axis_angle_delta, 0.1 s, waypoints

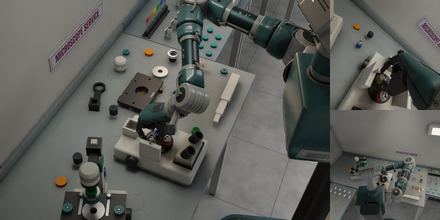R 455 -24 105, -2 -1 -100, 95 -30 -1, 12, tips 8 28 123, 24 65 125, 7 45 69, -10 42 62, -22 40 56. Base. Camera 385 862 1186, 3 -68 -73, -99 -9 5

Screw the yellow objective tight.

position: 0.0 0.0 0.0; rotation: 0.12 -0.39 0.91 0.3; gripper: 0.1; thumb: 0.5 2.0 -0.2; index: -0.1 -2.0 -0.5; middle: 0.0 0.0 -0.1; little: 0.1 0.0 -0.1
base: 0.0 -0.1 0.0
